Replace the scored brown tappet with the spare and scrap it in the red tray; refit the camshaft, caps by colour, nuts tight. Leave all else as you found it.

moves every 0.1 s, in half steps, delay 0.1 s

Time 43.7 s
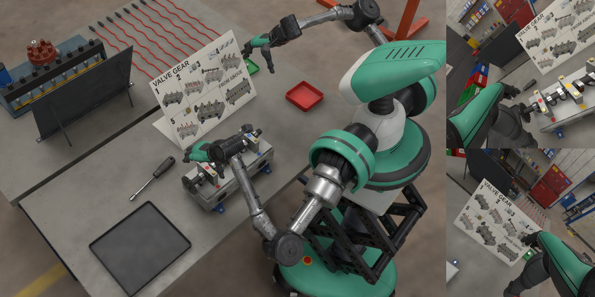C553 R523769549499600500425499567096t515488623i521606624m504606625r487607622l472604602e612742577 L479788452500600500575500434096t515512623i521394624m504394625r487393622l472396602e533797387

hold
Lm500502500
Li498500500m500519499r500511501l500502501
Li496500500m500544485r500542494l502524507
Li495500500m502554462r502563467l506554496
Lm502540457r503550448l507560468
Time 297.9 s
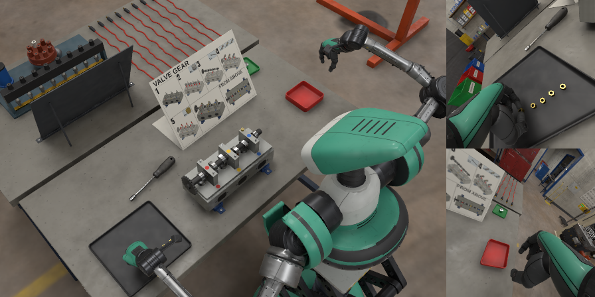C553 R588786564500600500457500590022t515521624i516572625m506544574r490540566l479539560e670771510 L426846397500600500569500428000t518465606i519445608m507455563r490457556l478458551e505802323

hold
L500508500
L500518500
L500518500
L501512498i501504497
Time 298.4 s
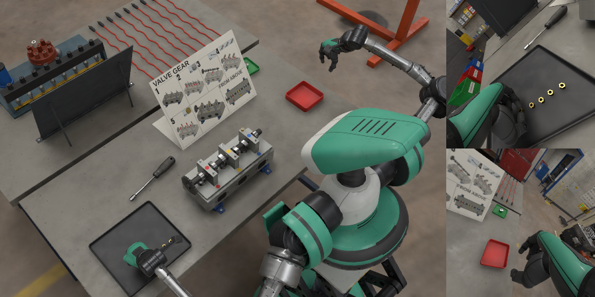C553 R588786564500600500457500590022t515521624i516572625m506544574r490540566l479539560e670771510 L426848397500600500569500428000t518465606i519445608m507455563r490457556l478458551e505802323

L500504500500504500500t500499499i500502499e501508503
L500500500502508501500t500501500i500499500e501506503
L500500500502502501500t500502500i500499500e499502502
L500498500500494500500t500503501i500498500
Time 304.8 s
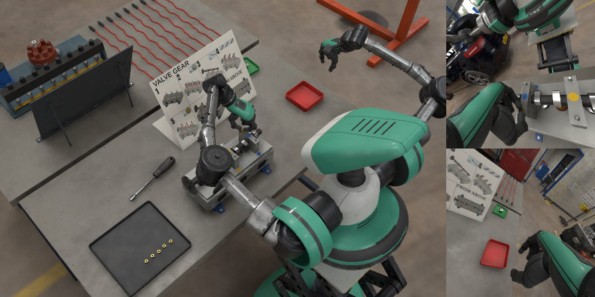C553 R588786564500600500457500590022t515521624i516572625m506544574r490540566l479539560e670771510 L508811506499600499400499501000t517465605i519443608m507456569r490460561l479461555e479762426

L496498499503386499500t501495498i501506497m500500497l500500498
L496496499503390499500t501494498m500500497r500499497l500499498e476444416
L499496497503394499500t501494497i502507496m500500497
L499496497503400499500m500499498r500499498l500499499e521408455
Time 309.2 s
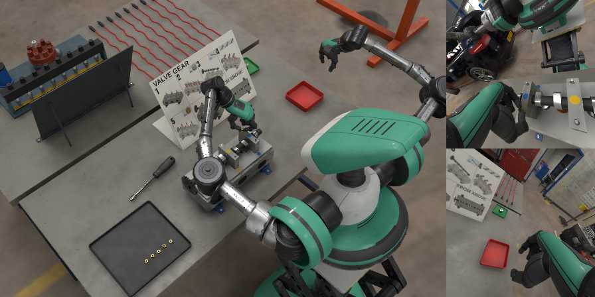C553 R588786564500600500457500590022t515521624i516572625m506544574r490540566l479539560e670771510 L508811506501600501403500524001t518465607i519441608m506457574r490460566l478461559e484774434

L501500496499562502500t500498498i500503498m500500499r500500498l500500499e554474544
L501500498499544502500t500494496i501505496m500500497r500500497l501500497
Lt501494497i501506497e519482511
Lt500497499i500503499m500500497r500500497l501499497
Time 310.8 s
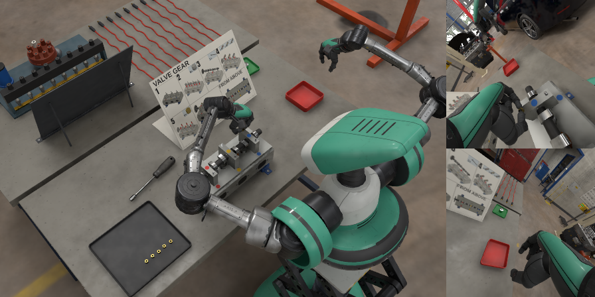C553 R588786564500600500457500590022t515521624i516572625m506544574r490540566l479539560e670771510 L507811506499600499439499421000t518465606i519444608m506455563r490458557l478459551e470759407

L501498496503412499500e518422479
L501498496500412500500
L503498497499412502500
L505500498499408502500
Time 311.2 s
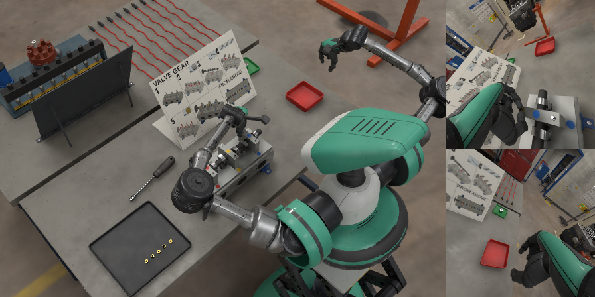C553 R588786564500600500457500590022t515521624i516572625m506544574r490540566l479539560e670771510 L507810506500600500492500400000t517465606i520444608m506455563r490457556l478459551e473748405

L505500498499398502500
L505500498499390502500
L505500498500388504500
L505500498499386504500e571482584
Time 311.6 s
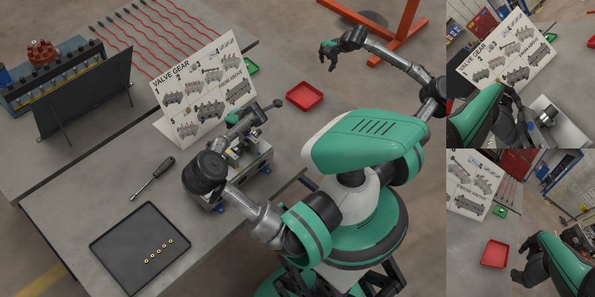C553 R588786564500600500457500590022t515521624i516572625m506544574r490540566l479539560e670771510 L507810505501600500569499428000t517465606i520444608m506455563r490457556l478459551e485737417

L506500500499386502500
L506500500499386502500e572510582
L506500502499386502500
L506500502497388501500t501496498i500504497e546550571
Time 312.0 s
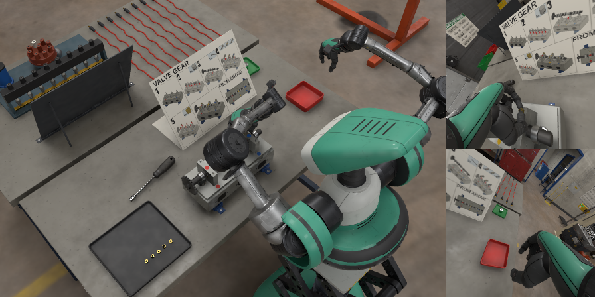C553 R588786564500600500457500590022t515521624i516572625m506544574r490540566l479539560e670771510 L508811505500600501600500493000t517465606i520444608m506455563r490457556l478459551e496737430

L506500502498388499500t500499500i500501500e521580563
L504500501498408499500t500501500i500499500e509582550
L502502501497452501500t500502500i500499499
L500502500499506502500t500503500i500498499
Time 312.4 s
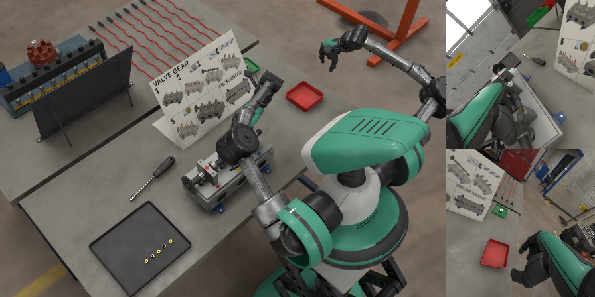C553 R588786565500600500457500591022t515521624i516572625m506544574r490540566l479539560e670771510 L509811505500600500573500568002t517466606i520443609m506455563r490457556l478459551e502752443

L501498498500562500500t500503500i500498500e481470476
L499498497500598500500t500503500i500496500
L496498499500612500500t500501500m500500501r500500501l500500501e452460441
L498500499499614497500i499497500m500501505r500501504l500501503
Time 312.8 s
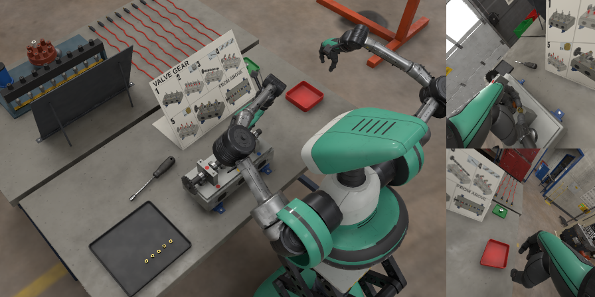C553 R588786564500600500457500590022t515521624i516572625m506544574r490540566l479539560e670771510 L509811505500600500597500525007t517469606i520439608m506455563r490457556l478459551e495745435

L497498501498612499500t501500500m500502507
L499498502500612500500i499499500m500501507r500503504l501503503
L499498502501612498500i499500500m500500506r500502504l501502503
L499498502501612498500t500500501l501501503e437522417
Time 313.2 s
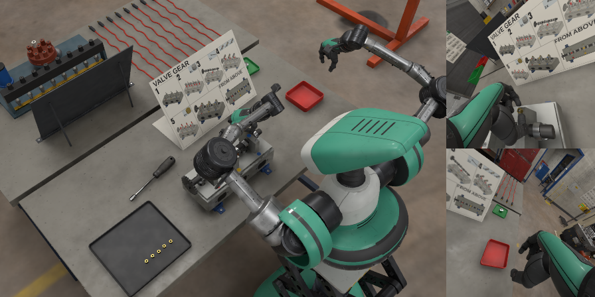C553 R588786564500600500457500590022t515521624i516572625m506544574r490540566l479539560e670771510 L508811506499600499583500444007t517469606i518437608m506457570r490460561l479461555e481745419

L497498501501612498500m500500503r500500502
L497500501501608498500r500500502l500500502
L497500503501598496500r500500502e466540453
L496500505501592496500
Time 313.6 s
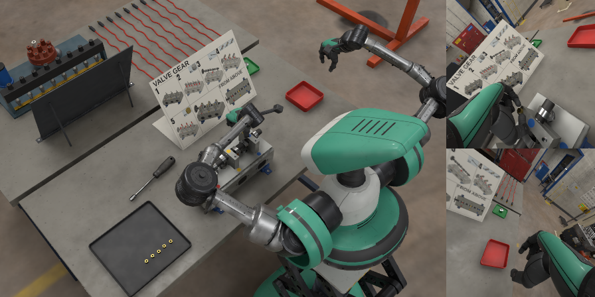C553 R588786564500600500457500590022t515521624i516572625m506544574r490540566l479539560e670771510 L508810506499600499516499401007t517469607i518437608m506457574r490460564l479462558e472752406

L499500504501590496500r500499501l500499501
L499500504501588498500e484576509
L499500504499592497500r500500501e494590534
L499502502499604497500
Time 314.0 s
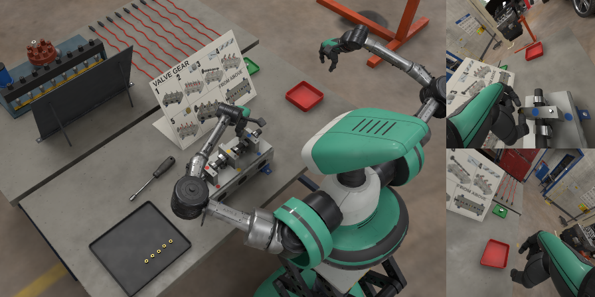C553 R588786564500600500457500590022t515521624i516572625m506544574r490540566l479539560e670771510 L508810506498600500452499412007t517469607i518437608m506457574r490460566l479461559e469767408

L502502501499612497500
L504500501501612498500
L504500500498612499500t500495500i500505500e556510596
L505500498498614499500
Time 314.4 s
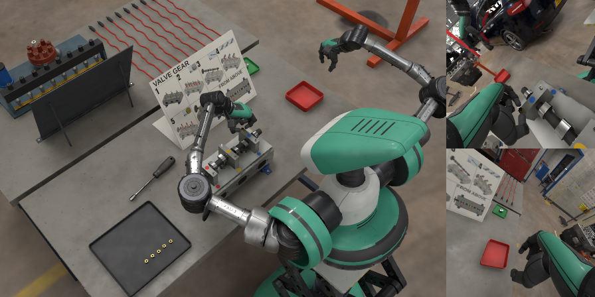C553 R588786564500600500457500590022t515521624i516572625m506544574r490540566l479539560e670771510 L508811507499600501406500465007t517469607i518437608m506457574r490460566l479461559e473774420

L505500498498606499500i501505500
L503502497497584501500t500501500i501506500
L503498499499568502500t500503500i500503500e559482554
L501500496499562504500t500500498i500502498m500500499r500500499e554468544
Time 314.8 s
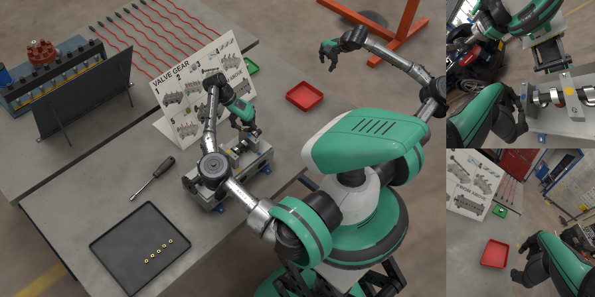C553 R588786565500600500457500590022t515521624i516572625m506544574r490540566l479539560e670771510 L509811506501600501410501543001t517466607i519443609m506457574r490460566l479461559e490773440

L499500497499542504500t501496497i501504496m500500497r500500497l500500498
Lt501494497i501505496l501500497
Lt500498499i500503499m500500497r500500497
Lt500498500m500500497r500500497l501499498
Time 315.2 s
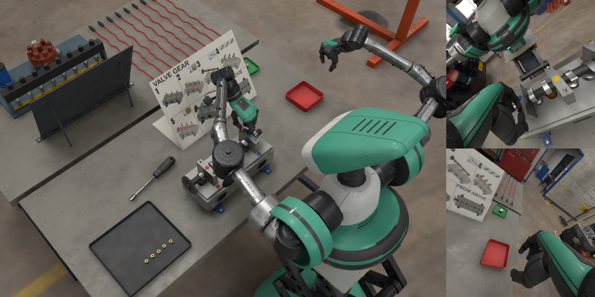C553 R588786564500600500457500590022t515521624i516572625m506544574r490540566l479539560e670771510 L509811506500600500423500564000t518465605i519444607m506457571r490460564l479461557e495770443

L500498500500498500500t500497499i501504498m500500497r500500497l500500498
L500500500500464500500t500498499i501504498m500500497r500500497l500500498e469494475
L497500501500418500500m500500497l500500498
L496498500500392500500t500497499m500500497r500499498l500499498
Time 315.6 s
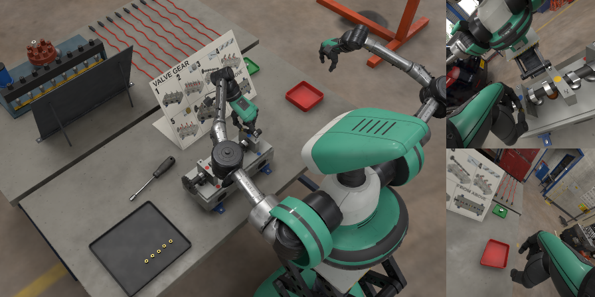C553 R588786565500600500457500590022t515521624i516572625m506544574r490540566l479539560e670771510 L509811506499600500413499548000t518465606i519444607m506457568r490460560l479460555e488769438

L494498500501386498500i500505498l500499498e415500402
L496498500501386498500t501496498i501506497m500499498r500499498
L496498499501386498500t501495498m500499498l500499498e442478399
L496498499503388499500t501494497i502507496r499499498
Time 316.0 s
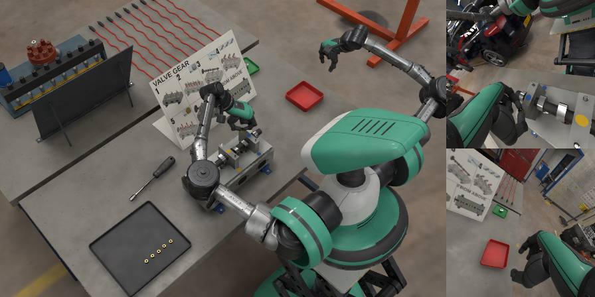C553 R588786564500600500457500590022t515521624i516572625m506544574r490540566l479539560e670771510 L508811507499600499402499478000t517465606i519444608m506456565r491459558l479459553e476769423

L497498497503390499500i501507496m500499499
L499498497503396499500r499499499e490434441
L501496498503406499500r500498499
L501496496502412501500e519420477
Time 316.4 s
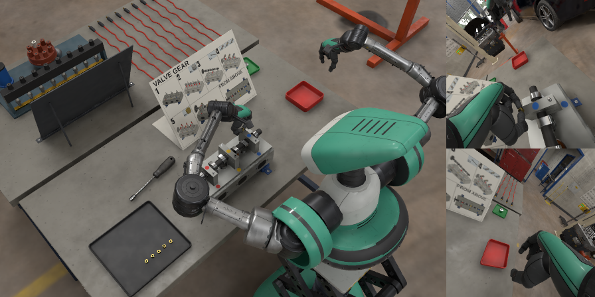C553 R588786564500600500457500590022t515521624i516572625m506544574r490540566l479539560e670771510 L507811506499600500455499411001t518465606i519444608m506455563r490458556l478458551e470755405

L501498496500412500500
L503498497500412500500
L503498497500408500500
L503498497499398502500
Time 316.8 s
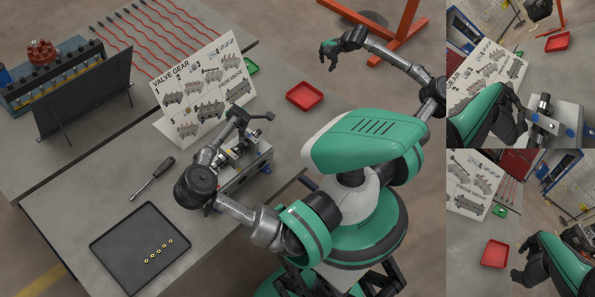C553 R588786564500600500457500590022t515521624i516572625m506544574r490540566l479539560e670771510 L507811506500600500518500402001t517465606i519444608m506455563r490457556l478458551e477742407

L505498498499388502500
L505498498500386504500
L505498498499386504500e571482584
L506498500499386502500
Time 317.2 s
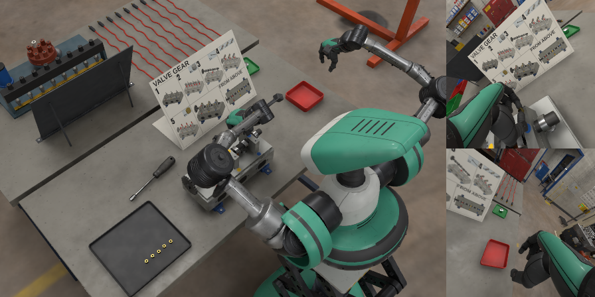C553 R588786564500600500457500590022t515521624i516572625m506544574r490540566l479539560e670771510 L507811505500600500584500445001t517465606i519444608m506455563r490457556l478458551e489736422

L506498500499386502500e569510579
L504500500499386502500
L506498502499386502500t501497499i501504498e545550568
L506498502500388500500t499500500i500500501e519582563
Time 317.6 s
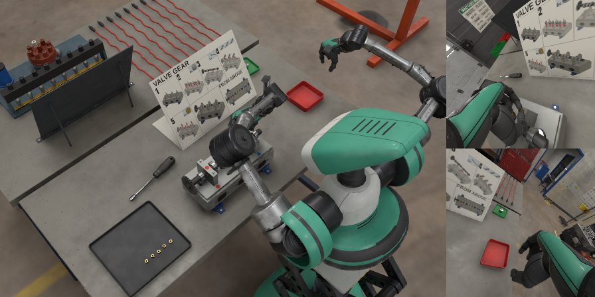C553 R588786564500600500457500590022t515521624i516572625m506544574r490540566l479539560e670771510 L508811505500600501597500526001t517465606i519444608m506455563r490457556l478458551e501742438

L504500501500412500500t500501500i500499500e507578545
L503502499498456499500t500502500i500499499
L503502499498512499500t501503500i500498499e488514498
L501500498500568500500t501504500i500497499
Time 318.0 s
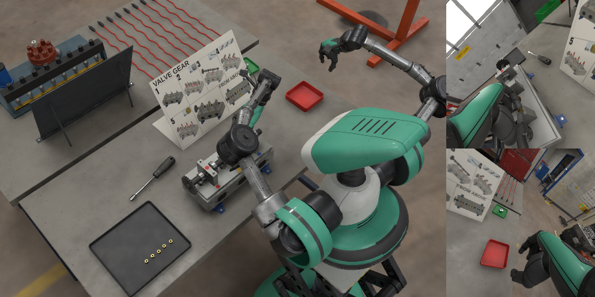C553 R588786565500600500457500590022t515521624i516572625m506544574r490540566l479539560e670771510 L508811505500600500572500569003t517466606i518442608m506455563r490457556l478458551e502751443

L498500499500602500500t500503500i499496500
L498498499500612500500t500501500i499497500
L498498499500612500500i499497500m500501505r500501502l501502503
L497498501500612500500i500499500m500502507r500502506l500502505e438486426
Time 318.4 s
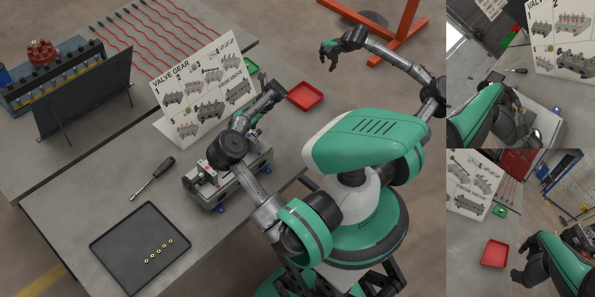C553 R588786564500600500457500590022t515521624i516572625m506544574r490540566l479539560e670771510 L508811505500600500599500512008t517470606i518438608m506455563r490457556l478458551e493748435

L497498501500612500500m500502508r500501504l500501504
L499498502499612497500m500500506r500501506l500500502e437510417
L499498502499612497500r500501505l500500502
L497500501501612498500r500502503e447532420
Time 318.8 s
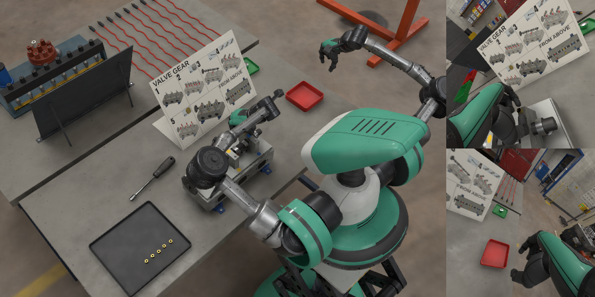C553 R588786564500600500457500590022t515521624i516572625m506544574r490540566l479539560e670771510 L508810506500600499575500434007t517470606i518437608m506457572r490459561l478460555e480747419

L497500501503608499500m500500501r500500502
L499498502501600496500r500500501l501500502
L499500504501594496500
L498500506501592496500
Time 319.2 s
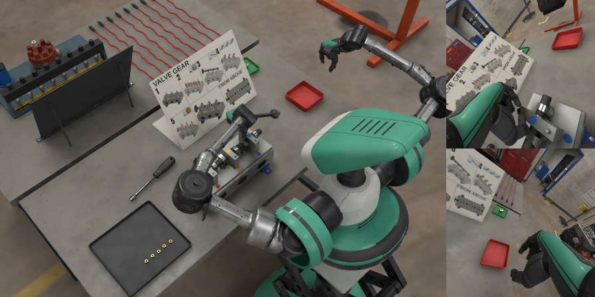C553 R588786564500600500457500590022t515521624i516572625m506544574r490540566l479539560e670771510 L508810506499600499497499400008t517470606i518437608m506457574r490460566l479461558e469758405

L499500504499590497500l500500501e491566514
L499500502499594497500e499580536
L499502502499604497500
L502502501499612497500
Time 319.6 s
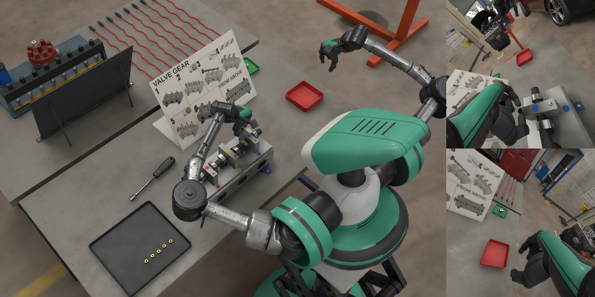C553 R588786564500600500457500591022t515521624i516572625m506544574r490540566l479539560e670771510 L508810506499600500433499425008t517470606i518437608m506457574r490460566l479461559e470772412

L504500501499614497500i500501500
L504500500498614499500t500495501i500505500e560504597
L505500498498614499500
L505500498498600499500t500496500i501505500
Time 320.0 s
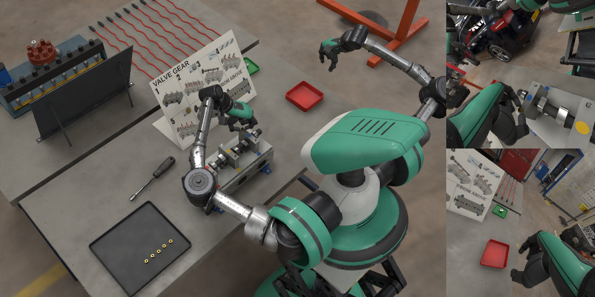C553 R588786564500600500457500590022t515521624i516572625m506544574r490540566l479539560e670771510 L508811506499600501400499500004t517467606i518440608m506457574r490460566l479461559e481775431

L505500498498578499500t500498500i500501500
L503500499499564502500t500501499i500502499e556482551
L501500496499558504500t501498497i501504497m500500498r500500498l500500498e550466542
L501498496499540504500t501495496i502507496m500500497r500500497e535466526
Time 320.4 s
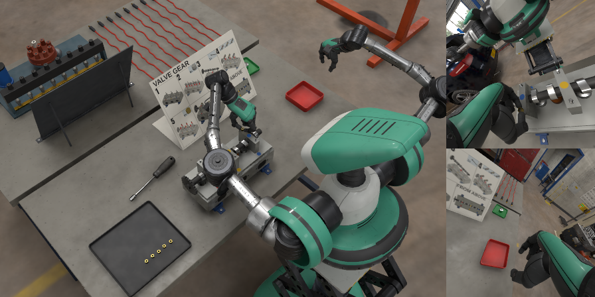C553 R588786564500600500457500590022t515521624i516572625m506544574r490540566l479539560e670771510 L509811506501600501416500554001t517466606i518442608m507457574r490460566l479461559e493771442

Li501506497m500500497r500500497l501500497
Lt500493497i501507497m500500497r500500497
Lm500500497r500500497l501499498
L500498500500496500500m500500497r500500497l500500498
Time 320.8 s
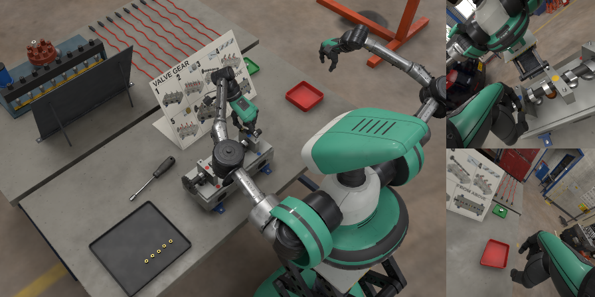C553 R588786564500600500457500590022t515521624i516572625m506544574r490540566l479539560e670771510 L509811506500600500423500564000t518465605i519444607m507457570r490460562l479460556e495769443

L499498502500462500500m500500497r500500497l500500498
L497498501500418500500m500500497l500500498e431502444
L496498500500394500500m500500497r500499497l500499498
L496498500500388500500e418498405
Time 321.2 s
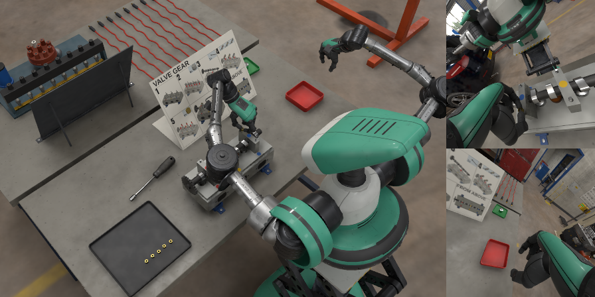C553 R588786564500600500457500590022t515521624i516572625m506544574r490540566l479539560e670771510 L509811506499600500405499530000t518465606i519444608m507456566r490460559l479460553e484769433

L496498500501386498500t501493497m500499498l500499498
L496496500503384499500i501508496r499499499e440482398
L498496499503386499500
L498496499503390499500e474448420
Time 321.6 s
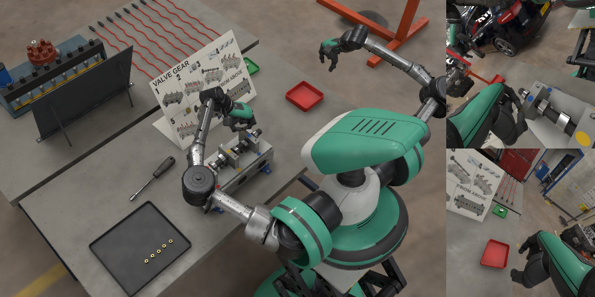C553 R588786564500600500457500590022t515521624i516572625m506544574r490540566l479539560e670771510 L508811506499600499414498449000t518464605i519444608m507456563r490459557l478459551e471766413

L498496499503398499500t501493497m500499499r500498499l500499500e492428441
L501496498503406499500
L501496498502412501500
L501496498500414500500e529426498
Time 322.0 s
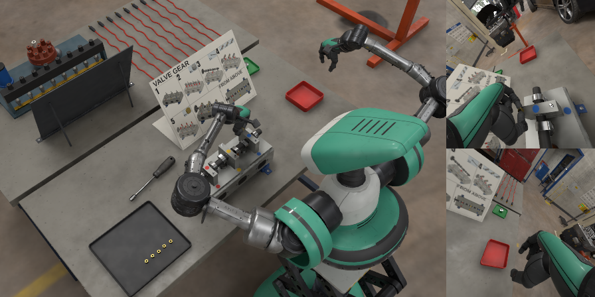C553 R588786564500600500457500590022t515521624i516572625m506544574r490540566l479539560e670771510 L507811506500600500463499407000t517465606i519445608m507455563r490457556l478458551e470755405

L503496499500414500500
L503496497499406502500e537450531
L503496497499396502500
L503498499499390502500e559460569
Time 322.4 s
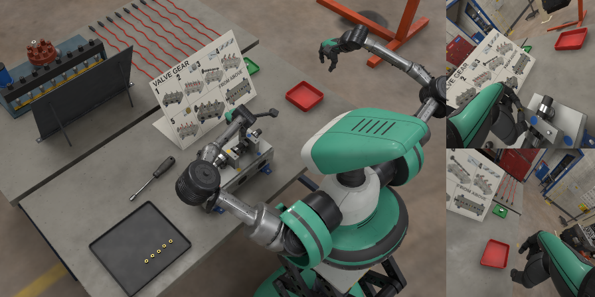C553 R588786564500600500457500590022t515521624i516572625m506544574r490540566l479539560e670771510 L507811506501600500536499407000t517464606i519444608m507455562r490457556l478458551e479740410

L503496499499386504500
L503496497499386504500
L504498500499386504500e572496582
L504498500499386502500
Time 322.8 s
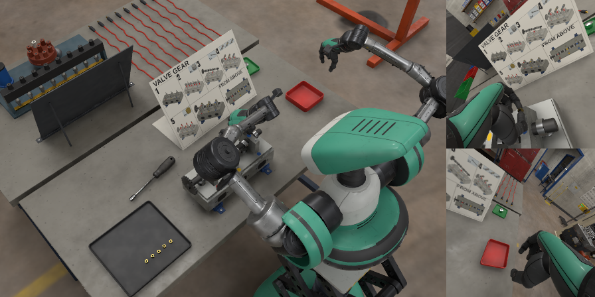C553 R588786564500600500457500591022t515521624i516572625m506544574r490540566l479539560e670771510 L508811505501600501593500464000t517465606i519445608m507455562r490457556l478458551e493736426

L504498500499386502500
L504498500497386501500t501496499i501504498e543552567
L506496502498388499500t501500500i500501500e522584566
L504498501498412499500t500501500i500499500e510576547
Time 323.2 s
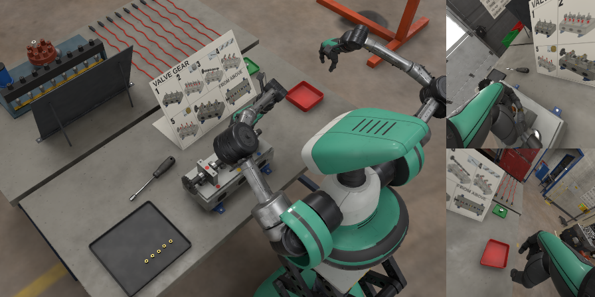C553 R588786564500600500457500591022t515521624i516572625m506544574r490540566l479539560e670771510 L508811505499600501593500536000t517465606i519445608m507455562r490457556l478458551e501742437

L503500497496456499500t500502500i500499499
L503500497496512499500t500502500i500499499e486516497
L501500496498568499500t500503500i500498499
L499500497500602500500t500504500i499494499m500501504r500502504l501502502
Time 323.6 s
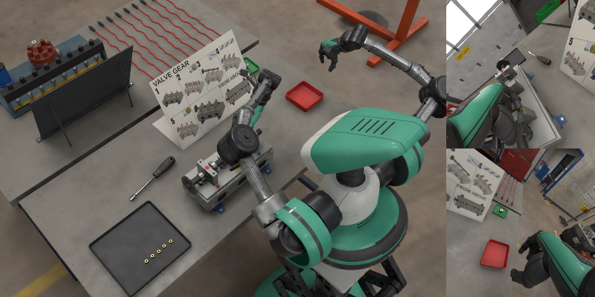C553 R588786565500600500457500590022t515521624i516572625m506544574r490540566l479539560e670770510 L508810505500600500580500560004t517467606i518442609m507455562r490457556l478458551e499751441

L498500499500612500500t500502500m500501506l500501503
L497498501499612497500t501500500i500497500m500500506r500502507l501502505
L497498501499612497500m500500506l500501504e437484423
L498498499500612500500m500501505r500500504
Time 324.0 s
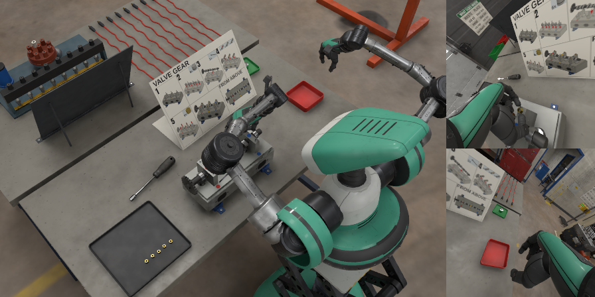C553 R588786564500600500457500590022t515521624i516572625m506544574r490540566l479539560e670771510 L508810505500600500600500491009t517470606i518436608m507455568r490459560l478459554e490747431

L500500500500612500500m500501504r500500502l500500502e439508417
L499498502501612498500r500500502
L499500502501612496500l500500502e446536422
L497500501501608496500m500500501r500500501
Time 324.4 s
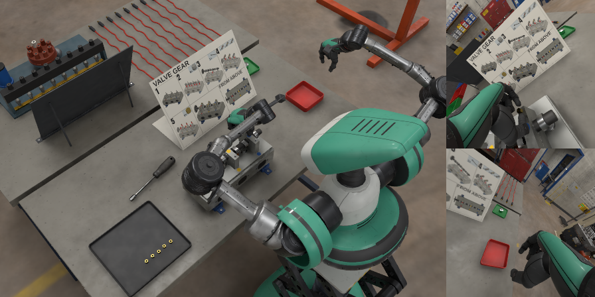C553 R588786564500600500457500590022t515521624i516572625m506544574r490540566l479539560e670771510 L508810506499600499551500414007t518469606i518437608m507456573r490459565l478460558e474751411

L497498501501600498500l501500501
L497500503501594498500e479544477
L498500506501592496500l501501501
L500500504500590496500e490570515
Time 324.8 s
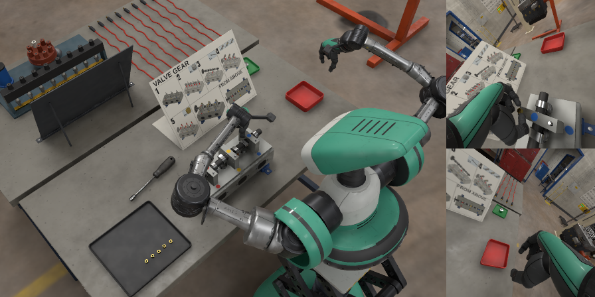C553 R588786564500600500457500590022t515521624i516572625m506544574r490540566l479539560e670771510 L508810506498600500480499402007t518469606i518437608m507456574r490459566l479460559e469760405

L499500502499594497500e498584533
L499502502499604497500
L502502501499612497500
L504500501499614497500i500501500
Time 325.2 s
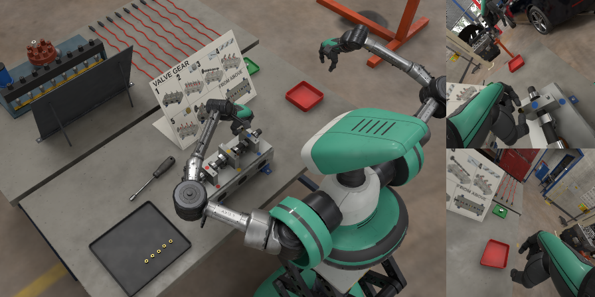C553 R588786564500600500457500590022t515521624i516572625m506544574r490540566l479539560e670771510 L508810506499600500419499441007t518469606i518437608m507456574r490460566l479461560e471774416

L504500500498614499500t500495500i500505500e559504595
L504500500498614499500
L505500498498600499500i501505500
L505500498497578501500t500499500i501505500
